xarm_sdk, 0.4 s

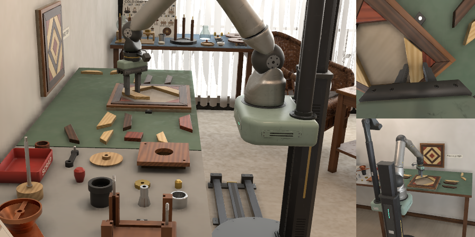R 527 -60 53, 0 0 -100, 71 71 0, 38. Base. Camera 370 1724 569, -1 -94 -33, -100 0 3
arm.set_servo_cartesian([527.1, -60.2, 52.6, 179.8, -0.2, 135.1])
arm.set_gripper_position(297)
base.move(0.0, 0.0, 0.0)

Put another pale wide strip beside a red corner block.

arm.set_servo_cartesian([525.7, -61.7, 43.9, 176.4, -0.1, 135.2])
arm.set_gripper_position(0)
base.move(0.0, 0.1, 0.0)
